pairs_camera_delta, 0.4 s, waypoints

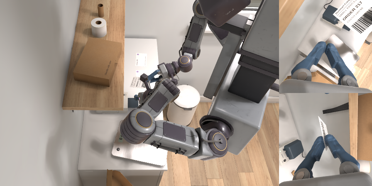R 41 -59 1222, -91 40 6, -27 -48 -83, 0. L -5 19 1158, -49 0 87, 87 -8 49, 0. Base. Camera 2253, 5 -59 -80

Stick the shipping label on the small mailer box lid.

R: position x=-7 y=-122 z=-85 rotation rx=-0.1 ry=-1.3 rz=-2.2 | L: position x=-9 y=-116 z=-115 rotation rx=-1.5 ry=+1.0 rz=+10.1 grip=+1 | base forward=+0 left=+0 turn_left=+0.0
